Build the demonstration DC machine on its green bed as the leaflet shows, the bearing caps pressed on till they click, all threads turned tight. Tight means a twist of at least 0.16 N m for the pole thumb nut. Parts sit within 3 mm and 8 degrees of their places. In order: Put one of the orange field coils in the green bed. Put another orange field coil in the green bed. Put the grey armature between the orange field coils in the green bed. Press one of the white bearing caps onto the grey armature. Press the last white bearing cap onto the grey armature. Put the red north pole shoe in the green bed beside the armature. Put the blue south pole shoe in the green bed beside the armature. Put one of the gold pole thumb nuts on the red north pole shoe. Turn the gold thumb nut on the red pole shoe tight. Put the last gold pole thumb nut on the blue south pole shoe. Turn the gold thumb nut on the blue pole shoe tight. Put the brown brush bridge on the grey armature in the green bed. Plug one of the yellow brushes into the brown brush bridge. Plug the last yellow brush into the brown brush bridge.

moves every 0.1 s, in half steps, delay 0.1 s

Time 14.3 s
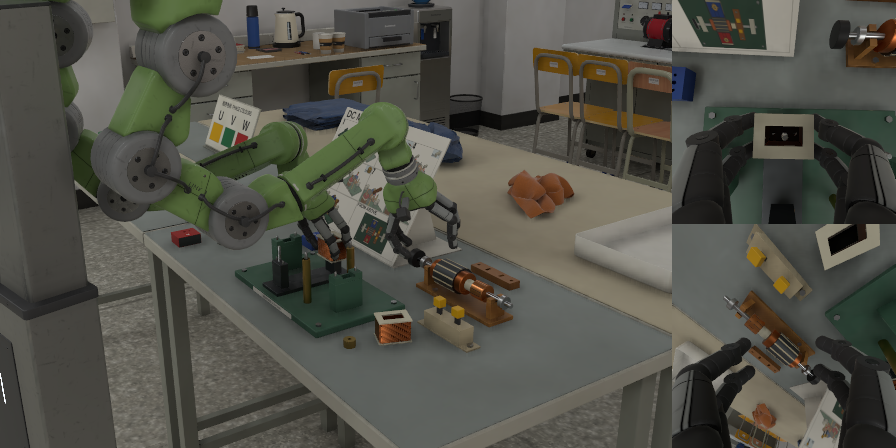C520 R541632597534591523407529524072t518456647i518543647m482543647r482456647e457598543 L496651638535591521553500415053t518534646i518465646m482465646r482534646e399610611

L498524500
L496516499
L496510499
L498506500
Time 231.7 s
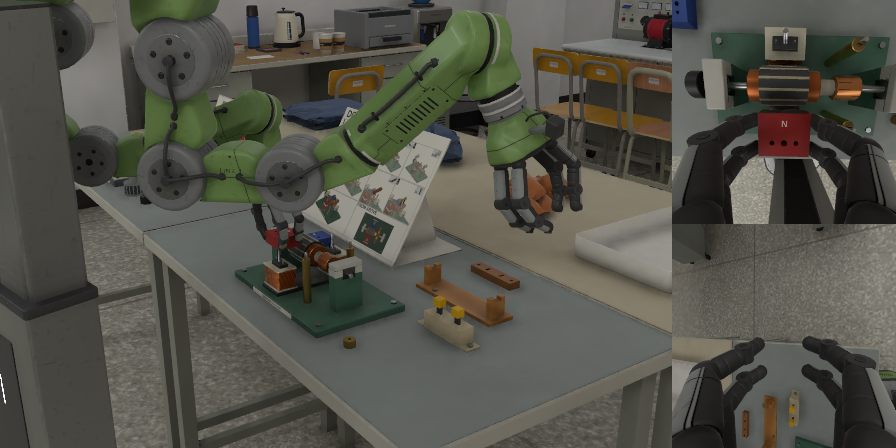C520 R572589510543590492422532446041t519471647i518529647m482529647r482471647e484578528 L471638623513599508553500415050t519533646i518467646m482467646r482533646e388592609

L496506499
L496508499
L498506500
L498506500500500500500
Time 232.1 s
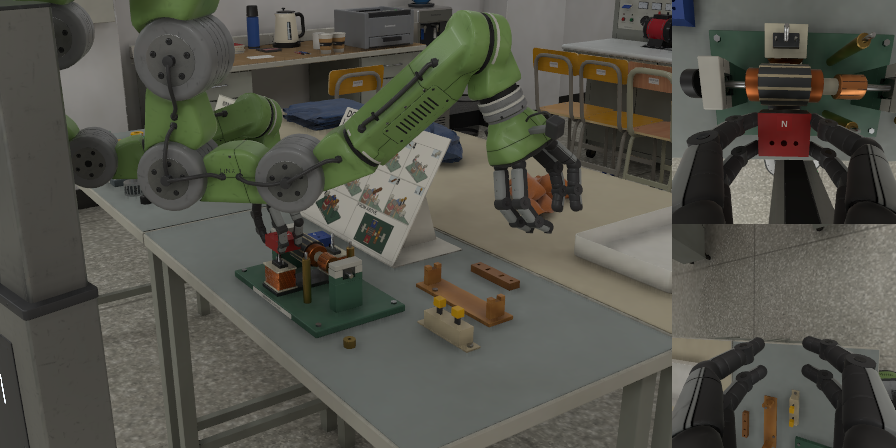C520 R572589510543590492422532446041t519471647i518529647m482529647r482471647e484578528 L471640623513599508552500415050t519533646i518467646m482467646r482533646e387592609

L498508500
L498508500
L496506499
L496506501
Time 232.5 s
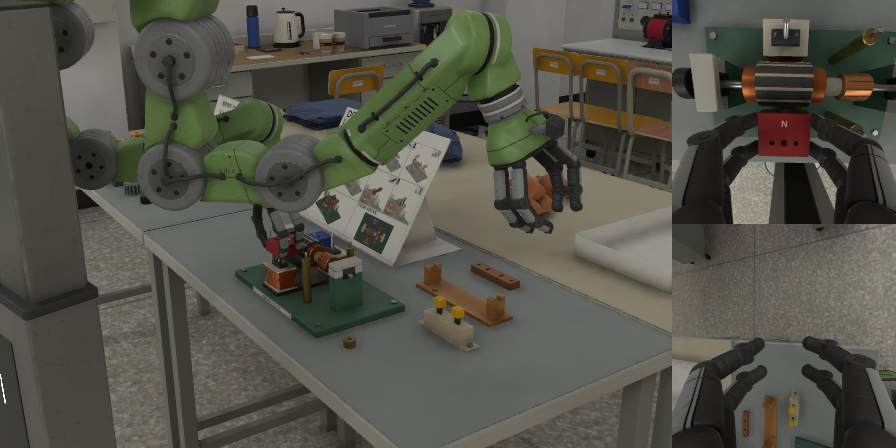C520 R572589510543590492422532446041t519471647i518529647m482529647r482471647e484578528 L471643623513599508553500415050t519533646i518467646m482467646r482533646e387593609

L496506501
L498506500
L498508500
L498508500
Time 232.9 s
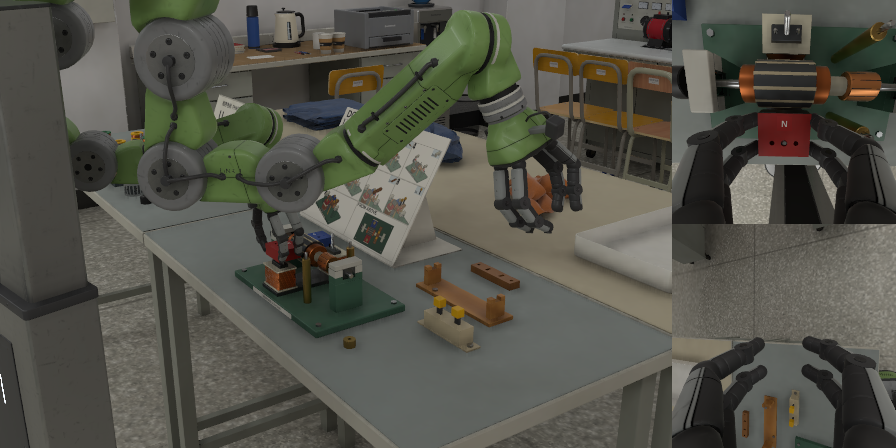C520 R572589510543590492422532446041t519471647i518529647m482529647r482471647e484578528 L471645623513599508552500415050t519533646i518467646m482467646r482533646e387594609

L496506499
L496504499
L496504501
hold
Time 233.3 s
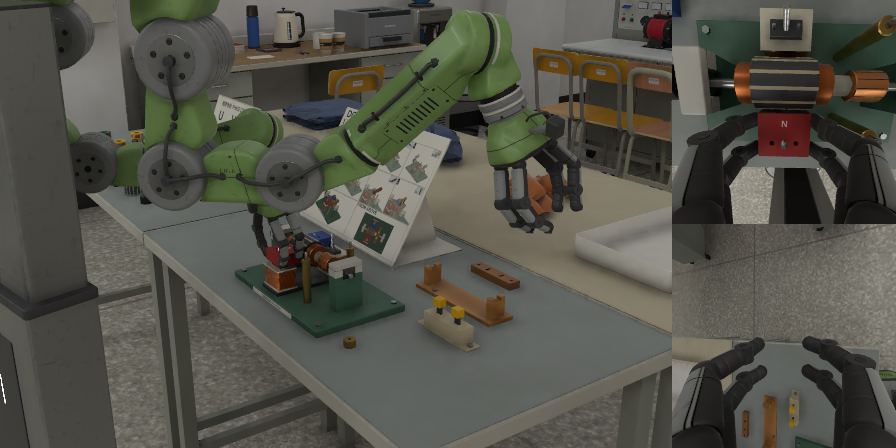C520 R572589510543590492422532446041t519471647i518529647m482529647r482471647e484578528 L471647623513599508552500415050t519533646i518467646m482467646r482533646e387595608

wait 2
L498502500t500487497i500519495m500519495r500481495
L498500500t500501500i500501500m500501500r500499500
Li500499500m500499500r500501500
Lt500501500i500499500m500499500r500501500
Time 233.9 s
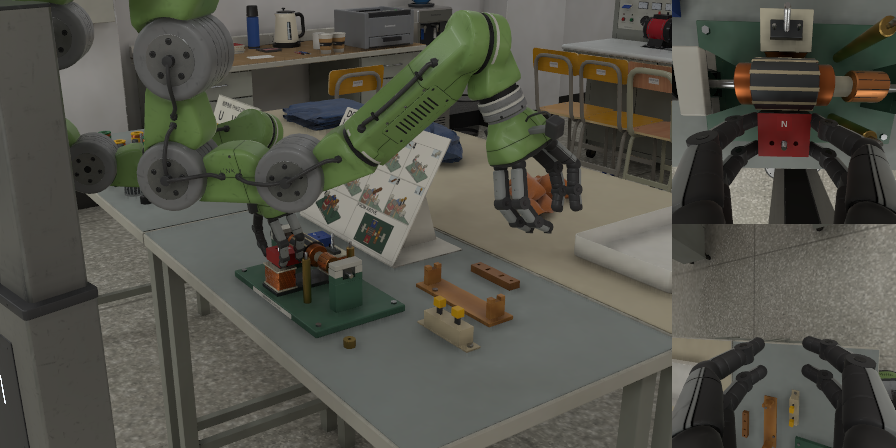C520 R572589510543590492422532446041t519471647i518529647m482529647r482471647e484578528 L471647623513599508552500415052t519534646i518466646m482466646r482534646e387595609

L496500499t500501500i500499500m500499500r500501500
Lt500502500i500498500m500498500r500502500
Lt500505500i500495500m500495500r500505500
hold
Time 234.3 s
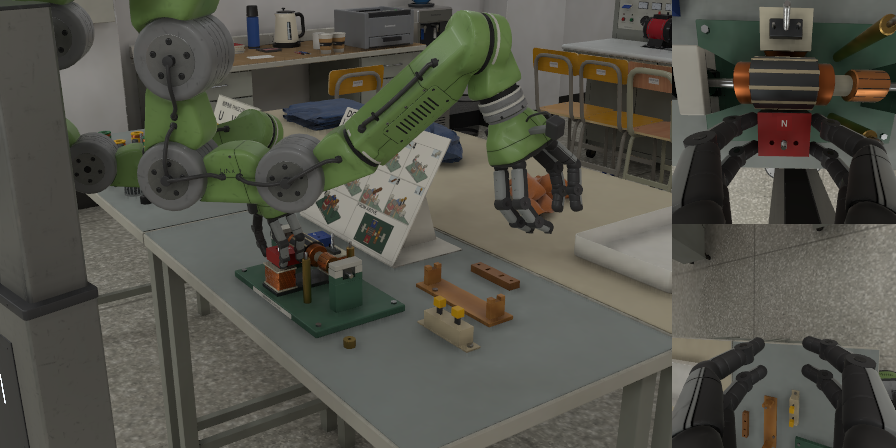C520 R572589510543590492422532446041t519471647i518529647m482529647r482471647e484578528 L471647623513599508552500415058t519537646i518463646m482463646r482537646e387595608

hold
hold
L498478501t500503500i500497500m500497500r500503500e504500501
L499458504m500497500e506492501
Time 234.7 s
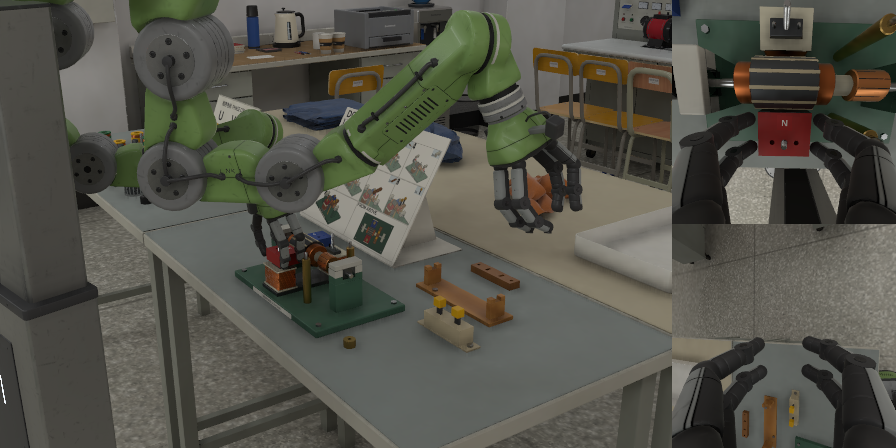C520 R572589510543590492422532446041t519471647i518529647m482529647r482471647e484578528 L471645623513599508552500415065t519540646i518460646m482460646r482540646e387595609

L500446515500508498500e508486502
L503442530501518496500e509488504
L508450558509534490500
L513462584514550485500
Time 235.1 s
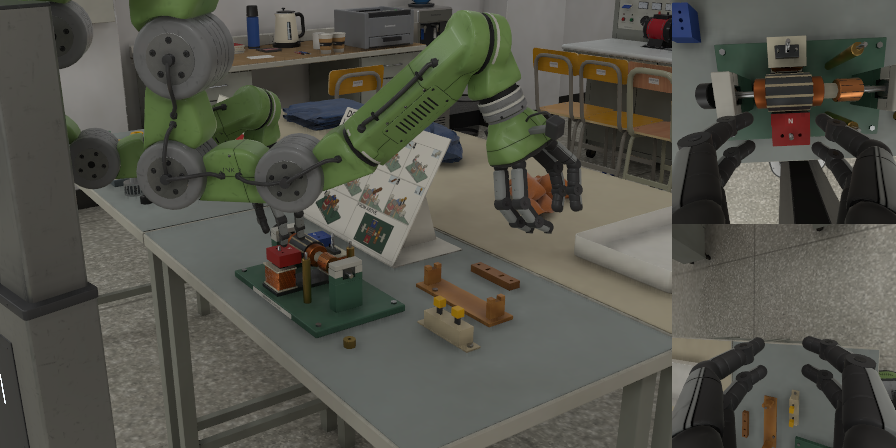C520 R572589510543590492422532446041t519471647i518529647m482529647r482471647e484578528 L472634630518598509540501408069t519543646i518458646m482458646r482542646e388593609

L517474595523558483500
L516482599529558485500
L517492602529558493500
L519500604527560501500
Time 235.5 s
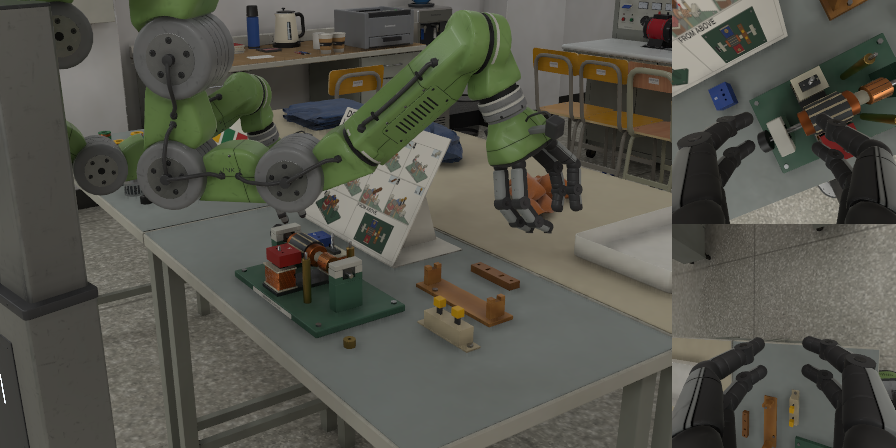C520 R571589510543590492422532446041t519471647i518529647m482529647r482471647e484578528 L477630652532594514497516401069t519543646i518458646m482458646r482542646e390598613

L519510604523560506500
L519520604518558509500
L518528600507558512500
L516536591494558517500
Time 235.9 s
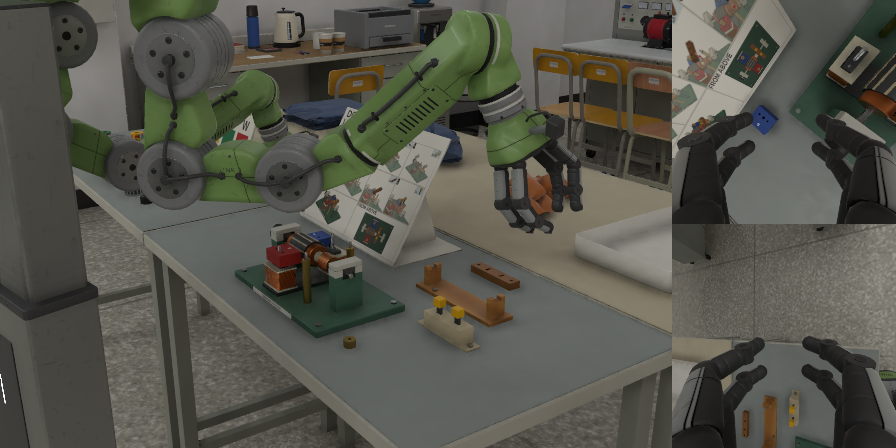C520 R572589510543590492422532446041t519471647i518529647m482529647r482471647e484578528 L481634674531594510454525415069t519543646i518458646m482458646r482542646e402597624

L514542580483556518500
L515546572478554515500
L513552561475550510500
L510556548476542506500
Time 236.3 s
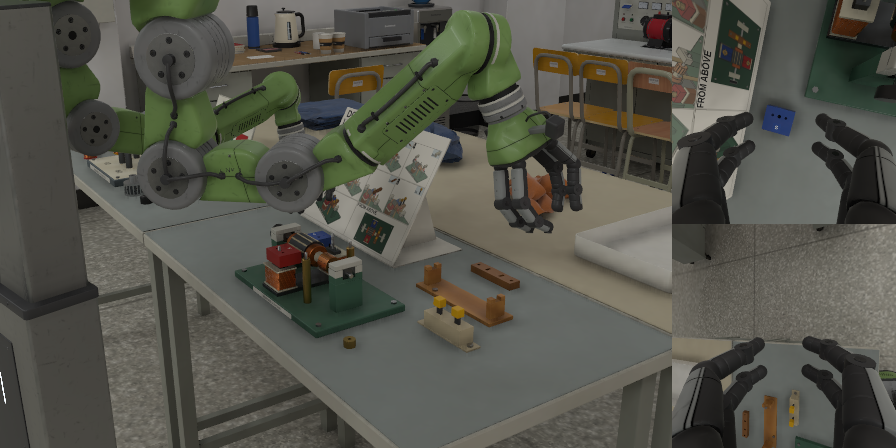C520 R572589510543590492422532446041t519471647i518529647m482529647r482471647e484578528 L484645690519597483421505439069t519543646i518458646m482458646r482542646e417588646

L506550526485528502500
L502538509492514500500
L498522500
hold
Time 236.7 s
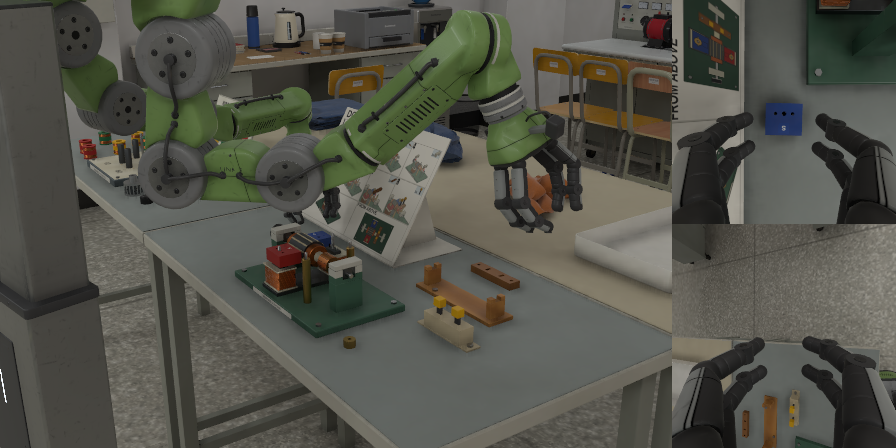C520 R572589510543590492422532446041t519471647i518529647m482529647r482471647e483578528 L485653694515595472413499450069t519543646i518458646m482458646r482542646e423583655

hold
hold
L503514497
L504528491
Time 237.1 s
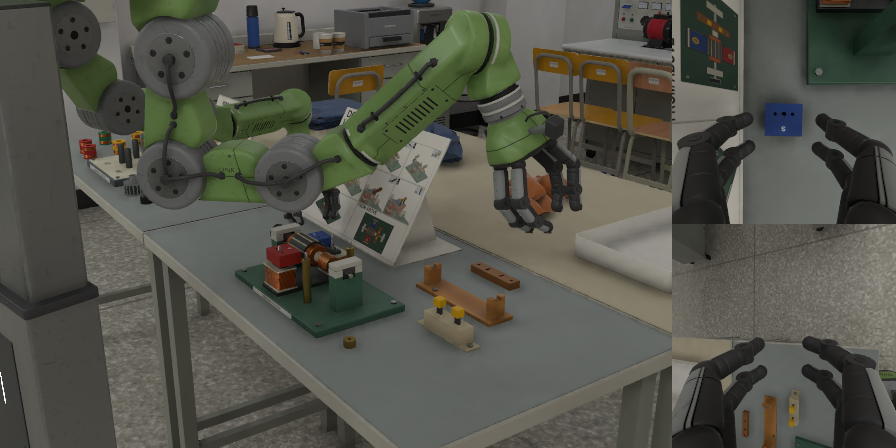C520 R571589510543590492422532446041t519471647i518529647m482529647r482471647e483578528 L485654693515595473414500450069t519543646i518458646m482458646r482542646e423583654

L505536489502502499500
L505538489t500497500i500503500m500503500r500497500
L503534488t500491500i500509500m500509500r500491500
L501526490t500488500i500512500m500512500r500488500
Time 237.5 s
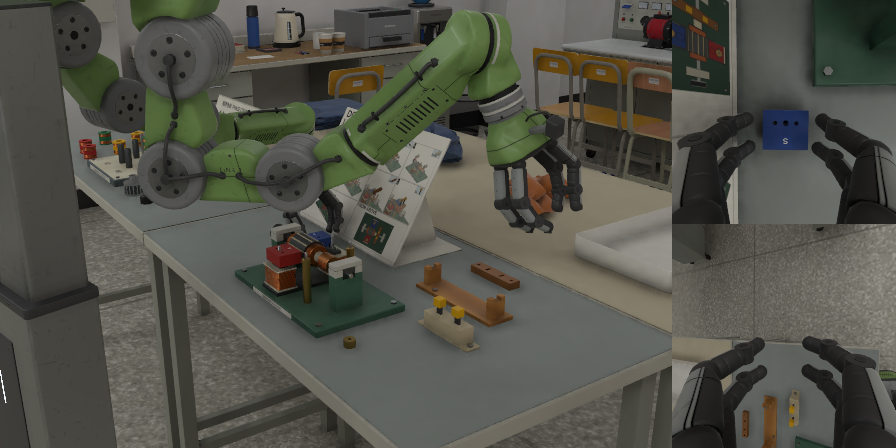C520 R572589510543590492422532446041t519471647i518529647m482529647r482471647e483578528 L487662691515595474413500451066t519541646i518459646m482459646r482541646e424585654

L499514496t500489500i500512500m500512500r500488500
Lt500494499i500509499m500509499r500490499
Lt500485496i500523494m500522494r500476494
Lt500475492i500536487m500536487r500464487
Li500537487m500536487r500463487
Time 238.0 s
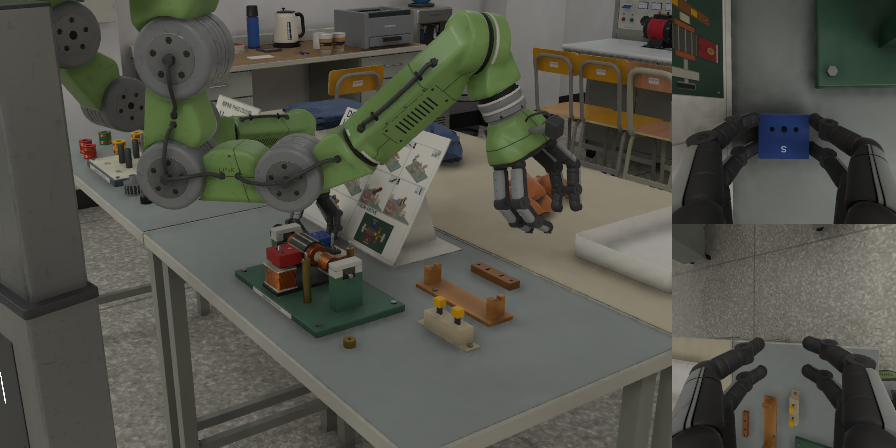C520 R572589510543590492422532446041t519471647i518529647m482529647r482471647e484578528 L487665690515595474413500451050t519533646i518467646m482467646r482533646e424586654

Lr500464487
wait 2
L498482493500498500500
L500466485502494500500e489514481
R496498499 L503450472508480500500
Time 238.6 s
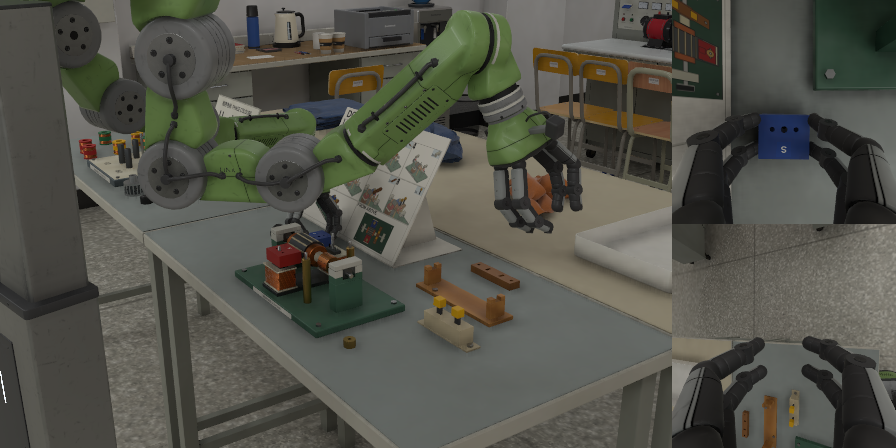C520 R572589511543590492422532446041t519471647i518529647m482529647r482471647e484578528 L487662689515595475414500449050t519533646i518467646m482467646r482533646e423588651

L502444453513462499500
L502444443516450496500
L502450443514444493500
L503454441510440494500
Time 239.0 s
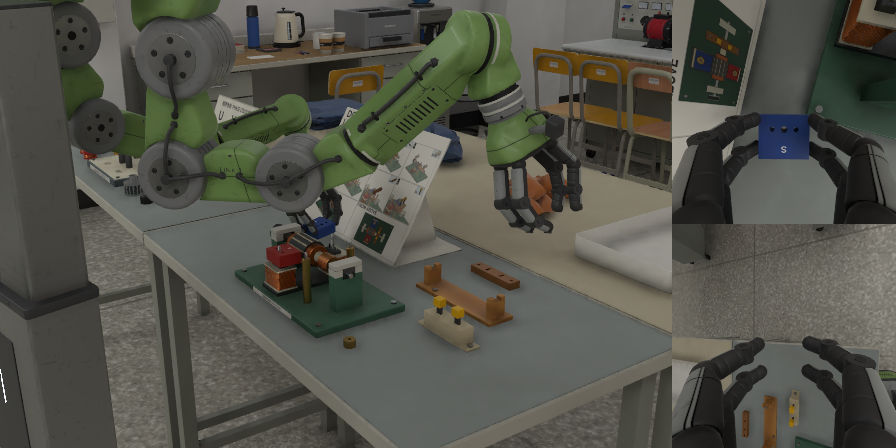C520 R571589510543590492422532447041t519471647i518529647m482529647r482471647e483578528 L488652680522597490433508426050t519533646i518467646m482467646r482533646e416594639

L505456439505438495500
L508458436500436494500
L507458432493436494500
L506458429489436495500e486496465
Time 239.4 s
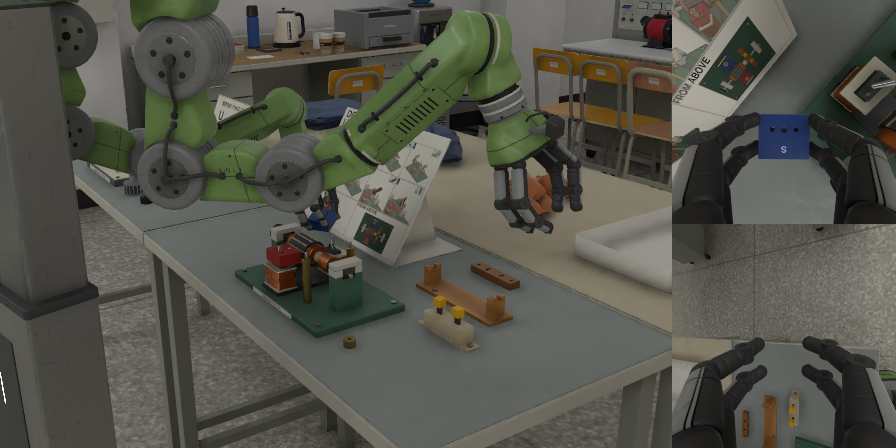C520 R572589510543590492422532446041t519471647i518529647m482529647r482471647e484578528 L491642665528596506480512403050t519533646i518467646m482467646r482533646e407597623

L506460429489436495500e493496471
L506466427489434495500
L509470426489436495500
L509478426491442496500
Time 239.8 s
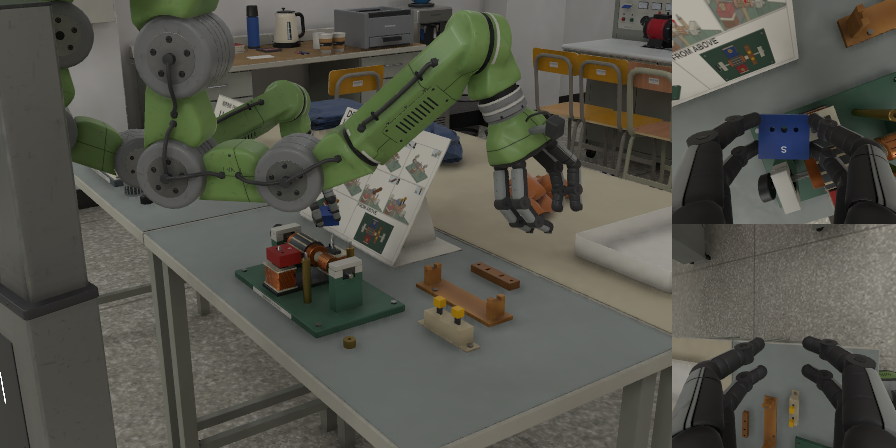C520 R572589510543590492422532446041t519471647i518529647m482529647r482471647e483578528 L493635649527595512529504404050t519533646i518467646m482467646r482533646e405595617

L505488431495450495500
L502504451497470497500
L501516471499488498500
L499512487
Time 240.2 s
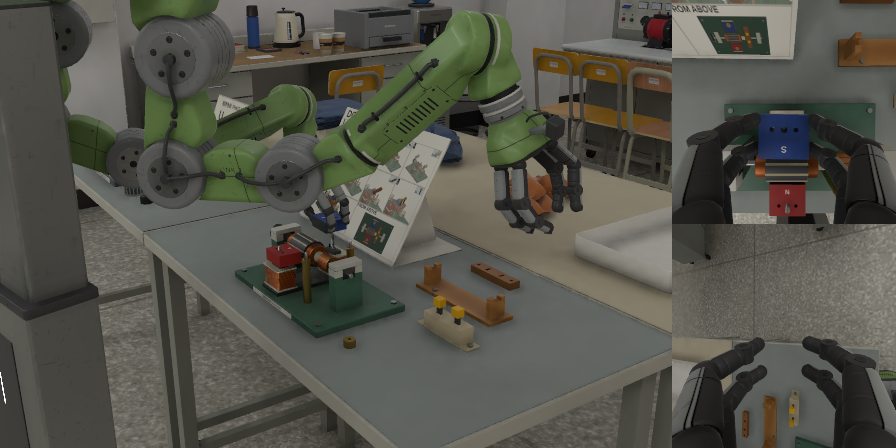C520 R572589510543590492422532446041t519471647i518529647m482529647r482471647e483578528 L495636638526595517552501414050t519533646i518467646m482467646r482533646e405595613

L497502497498500500500
hold
hold
hold
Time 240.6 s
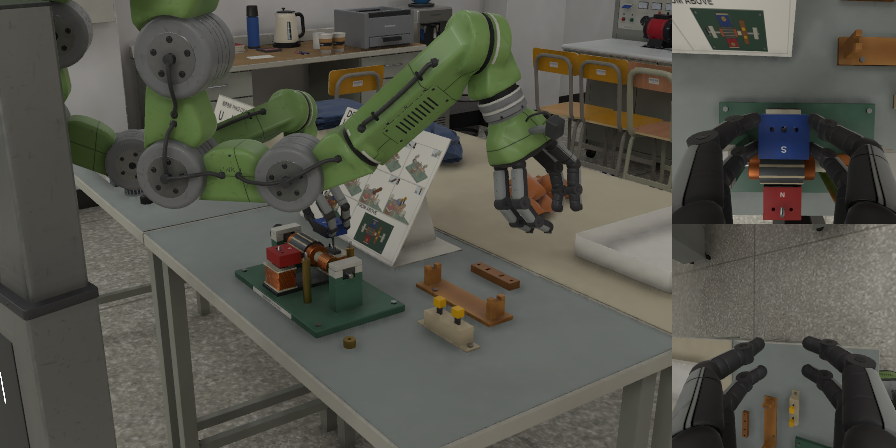C520 R572589510543590492422532446041t519471647i518529647m482529647r482471647e483578528 L495637637526595516552500414050t519533646i518467646m482467646r482533646e405595613

hold
hold
L496494499
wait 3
L496498501
L494502500
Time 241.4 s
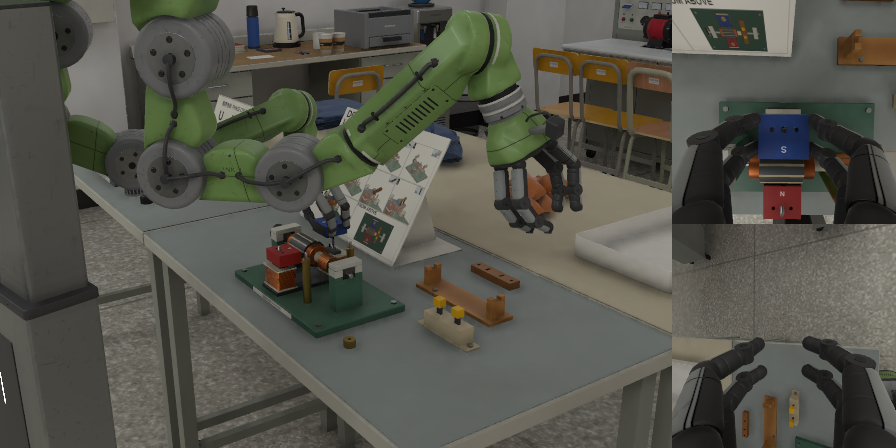C520 R572589510543590492422532446041t519471647i518529647m482529647r482471647e483578528 L495637637526595516552500414050t519533646i518467646m482467646r482533646e404595613

L494504500500498500500
L496506501
L496506499
L496506499
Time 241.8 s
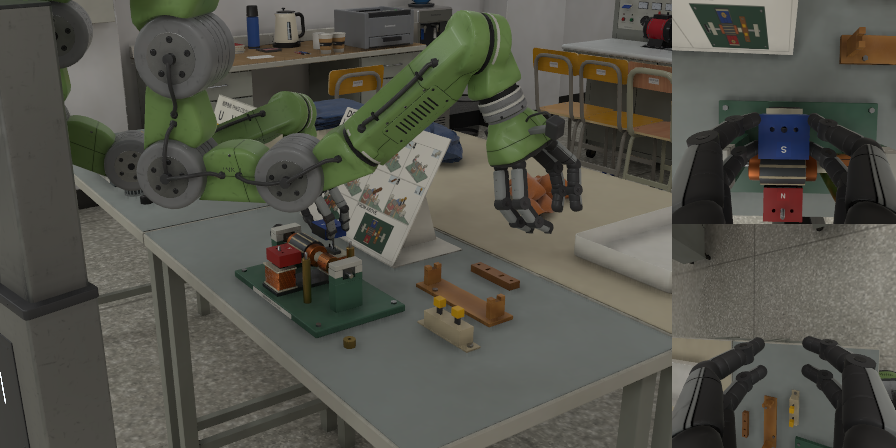C520 R572589510543590492422532446041t519471647i518529647m482529647r482471647e483578528 L494639637526595516552501415050t519533646i518467646m482467646r482533646e404595612

L498506500
L498506500
L496506499
L496508499
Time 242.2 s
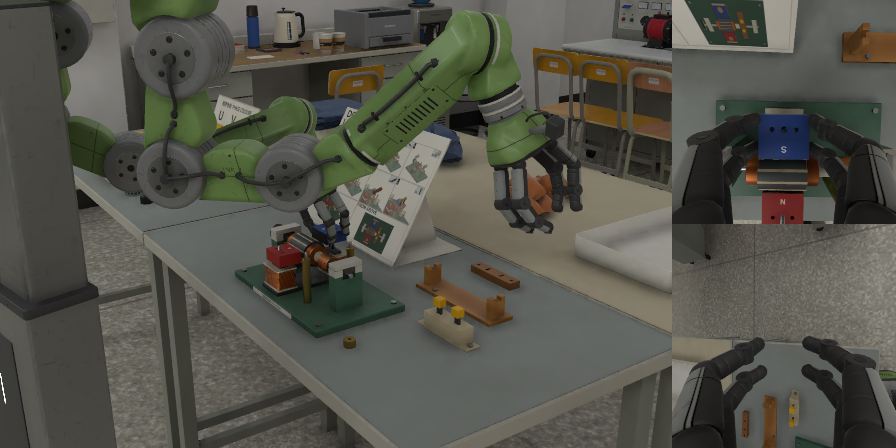C520 R572589510543590492422532446041t519471647i518529647m482529647r482471647e483578528 L494641637526595516552501415050t519533646i518467646m482467646r482533646e404596612

L496508501
L498506501
L498506500
L496508499
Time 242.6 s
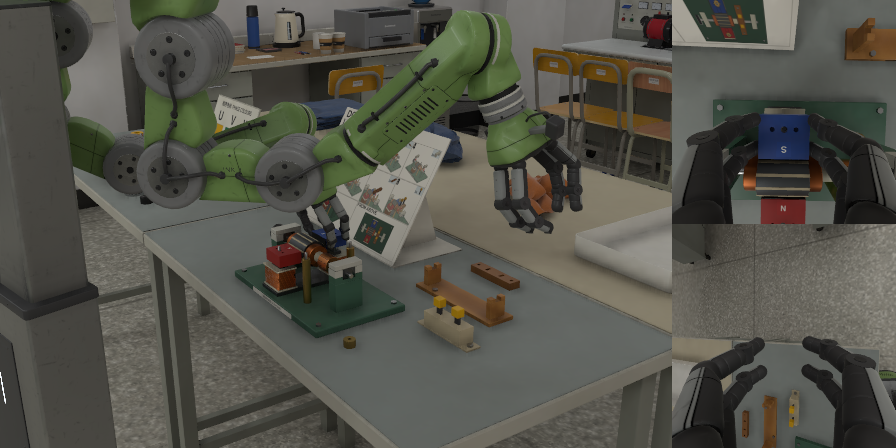C520 R572589510543590492422532446041t519471647i518529647m482529647r482471647e483578528 L494643638526595516552501415050t519533646i518467646m482467646r482533646e403597612

L496508499
L496506499
L496504499
L496504499
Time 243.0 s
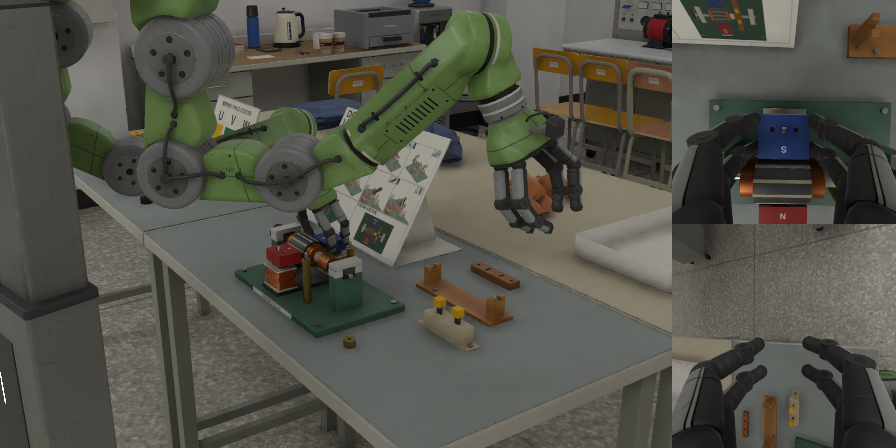C520 R572589510543590492422532446041t519471647i518529647m482529647r482471647e483578528 L494646637526595516552501415050t519533646i518467646m482467646r482533646e403598612

L498502501
hold
hold
hold
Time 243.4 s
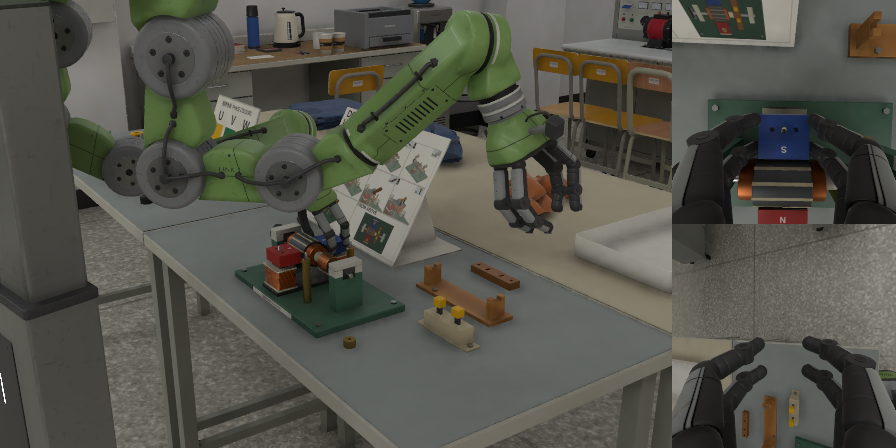C520 R572589510543590492422532446041t519471647i518529647m482529647r482471647e483578528 L494646637526595516552500415050t519533646i518467646m482467646r482533646e403598612

L496502499t500487497i500519496m500519496r500481496
L496500499t500501500i500501500m500501500r500499500
Li500499500m500499500r500501500
Lt500501500i500499500m500499500r500501500
Lt500501500i500499500m500498500r500501500
Lt500502500i500498500m500498500r500502500
Lt500505500i500495500m500495500r500505500
